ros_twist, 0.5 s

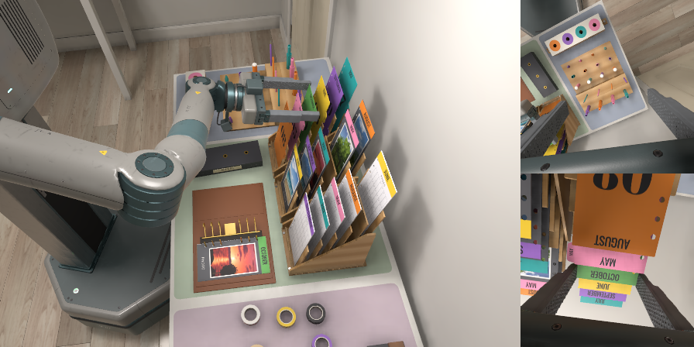R 703 158 220, 94 29 -21, -29 96 0, 94. L 503 420 420, 0 0 -100, 0 100 0, 128. Camera 745 -536 909, -14 55 -82, 98 18 -5

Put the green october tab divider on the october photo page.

right_twist: {linear: {x: 0.017, y: 0.006, z: 0.115}, angular: {x: 0.00, y: 0.00, z: 0.00}}
right_gripper: {position: 0.092}
left_twist: {linear: {x: 0.000, y: 0.000, z: 0.000}, angular: {x: 0.00, y: 0.00, z: 0.00}}
left_gripper: {position: 0.128}
